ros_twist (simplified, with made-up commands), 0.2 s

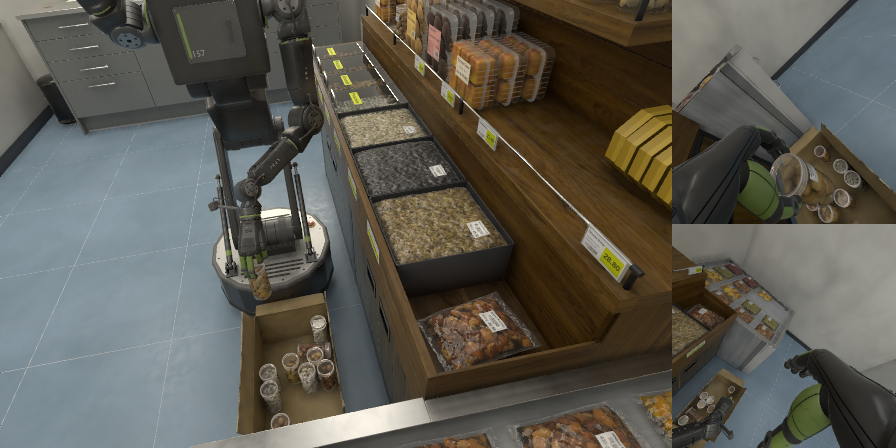R 361 13 1313, 0 0 -100, 100 0 0, 96, tips 15 -12 123, 21 106 124, 4 106 125, -13 107 122, -28 104 102. L 463 -7 589, 6 1 -100, -99 13 -6, 55, tips 14 -12 124, 24 -81 126, 6 -82 125, -10 -43 56, -22 -42 51. Camera 1291 162 1419, -75 8 -66, 17 98 -8

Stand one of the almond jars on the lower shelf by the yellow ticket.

right_twist: {linear: {x: 0.002, y: 0.001, z: -0.001}, angular: {x: 0.00, y: 0.00, z: 0.00}}
right_gripper: {position: 0.096}
right_thumb: {thumb_x: 0.000, thumb_y: 0.000, thumb_z: 0.000}
right_index: {index_x: 0.000, index_y: 0.000, index_z: 0.000}
right_middle: {middle_x: 0.000, middle_y: 0.000, middle_z: 0.000}
right_ring: {ring_x: 0.000, ring_y: 0.000, ring_z: 0.000}
right_little: {little_x: 0.000, little_y: 0.000, little_z: 0.000}
left_twist: {linear: {x: 0.160, y: 0.087, z: 0.154}, angular: {x: 0.00, y: 0.00, z: 0.00}}
left_gripper: {position: 0.040}
left_thumb: {thumb_x: 0.007, thumb_y: 0.000, thumb_z: 0.000}
left_index: {index_x: 0.000, index_y: 0.000, index_z: 0.000}
left_middle: {middle_x: 0.000, middle_y: 0.000, middle_z: 0.000}
left_ring: {ring_x: 0.000, ring_y: 0.000, ring_z: 0.000}
left_little: {little_x: 0.000, little_y: 0.000, little_z: 0.000}
